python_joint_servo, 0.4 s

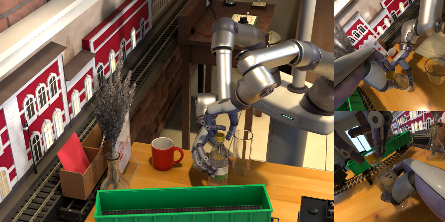R joints -27 66 85 -22 -23 65, 653 195 854, 2 84 -54, 100 -2 1, 48, tips 17 18 137, 25 81 138, 6 84 138, -15 84 133. L joints -4 54 31 15 82 -71, 647 188 969, 1 0 -100, -30 95 -1, 32, tips 16 -27 137, 25 -74 138, 5 -76 138, -11 -31 88. Camera 1638 1093 1834, -56 -66 -51, -76 65 -1
right.servo_j([-0.471, 1.147, 1.486, -0.380, -0.402, 1.126])
right.gripper.move(0.048)
right.move_thumb(0.017, 0.018, 0.137)
right.move_index(0.025, 0.081, 0.138)
right.move_middle(0.006, 0.084, 0.138)
right.move_ring(-0.015, 0.084, 0.133)
left.servo_j([-0.070, 0.951, 0.549, 0.261, 1.430, -1.240])
left.gripper.move(0.032)
left.move_thumb(0.016, -0.027, 0.137)
left.move_index(0.025, -0.074, 0.138)
left.move_middle(0.005, -0.076, 0.138)
left.move_ring(-0.011, -0.031, 0.088)

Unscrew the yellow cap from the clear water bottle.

right.servo_j([-0.471, 1.147, 1.486, -0.382, -0.401, 1.131])
right.gripper.move(0.033)
right.move_thumb(0.022, 0.068, 0.118)
right.move_index(0.022, 0.053, 0.129)
right.move_middle(0.005, 0.068, 0.133)
right.move_ring(-0.014, 0.077, 0.132)
left.gripper.move(0.029)
left.move_thumb(0.016, -0.028, 0.137)
left.move_index(0.025, -0.070, 0.138)
left.move_middle(0.005, -0.073, 0.138)
left.move_ring(-0.011, -0.031, 0.089)
